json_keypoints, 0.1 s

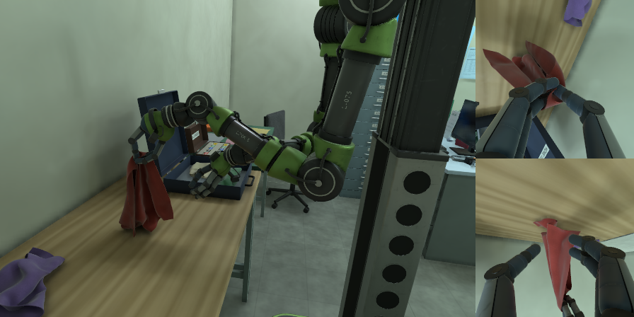R 488 43 963, 66 32 -68, -49 87 -7, 43, tips 0 -31 145, 12 30 147, -12 30 147. L 620 142 1086, 55 -4 -83, 82 22 53, 0, tips 0 5 145, 12 -2 146, -12 -2 147. Base. Camera 224 885 1356, 15 -94 -31, -98 -17 5
{"right": {"points": [408.8, 4.1, 1044.8, 503.8, 15.1, 965.6, 472.5, 70.0, 961.0], "thumb": [0.0, -30.8, 145.4], "index": [11.5, 29.7, 146.5], "middle": [-11.5, 29.6, 146.8]}, "left": {"points": [553.9, 146.4, 1186.6, 628.1, 144.2, 1091.8, 611.7, 139.8, 1081.2], "thumb": [0.0, 5.4, 145.0], "index": [11.5, -2.4, 146.0], "middle": [-11.5, -1.7, 147.0]}, "base": [0.0, 0.0, 0.000]}

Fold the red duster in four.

{"right": {"points": [403.8, 41.9, 1027.6, 503.2, 47.3, 953.6, 478.1, 105.4, 951.2], "thumb": [0.0, -30.9, 145.4], "index": [11.5, 29.8, 146.5], "middle": [-11.5, 29.7, 146.7]}, "left": {"points": [553.7, 146.6, 1186.7, 628.0, 144.2, 1092.0, 611.6, 139.9, 1081.4], "thumb": [0.0, -24.3, 124.6], "index": [11.5, 20.6, 132.4], "middle": [-11.5, 23.4, 131.1]}, "base": [0.0, 0.1, 0.000]}
